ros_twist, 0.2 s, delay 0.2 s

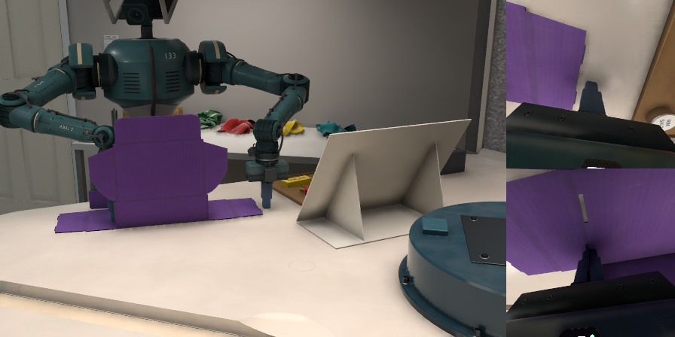R 529 -151 17, 32 1 -95, -1 100 1, 2. L 523 261 12, 0 -1 -100, 4 100 -1, 0. Base. Camera 2005 -180 542, -93 25 -27, 26 96 -1

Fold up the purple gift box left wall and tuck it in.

right_twist: {linear: {x: 0.000, y: 0.000, z: 0.000}, angular: {x: 0.00, y: 0.00, z: 0.00}}
right_gripper: {position: 0.000}
left_twist: {linear: {x: -0.002, y: -0.048, z: 0.010}, angular: {x: 0.04, y: 0.00, z: 0.00}}
left_gripper: {position: 0.000}
cmd_vel: {linear: {x: 0.000, y: 0.000}, angular: {z: 0.00}}
